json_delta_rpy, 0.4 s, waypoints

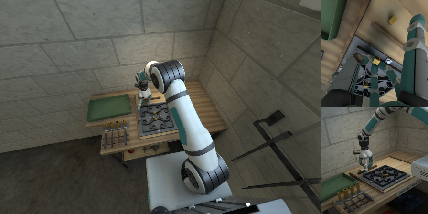R 661 180 88, 0 0 -100, -31 -95 0, 14, tips 0 -15 147, 107 -35 134, 10 14 147, -7 10 146, -103 -33 138. Base. Camera 17 175 854, 59 -11 -80, -18 -98 0

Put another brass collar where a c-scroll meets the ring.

{"arm": {"position": {"x": -83.1, "y": -59.2, "z": 1.6}, "rotation": {"roll": 0.1, "pitch": 0.3, "yaw": -5.1}, "grip": 0.00, "thumb": {"thumb_x": 0.0, "thumb_y": 2.7, "thumb_z": -1.2}, "index": {"index_x": 0.5, "index_y": 0.2, "index_z": -0.2}, "middle": {"middle_x": -1.2, "middle_y": -3.7, "middle_z": -1.8}, "ring": {"ring_x": 0.1, "ring_y": 0.0, "ring_z": 0.0}, "little": {"little_x": -0.3, "little_y": -0.1, "little_z": -0.1}}}
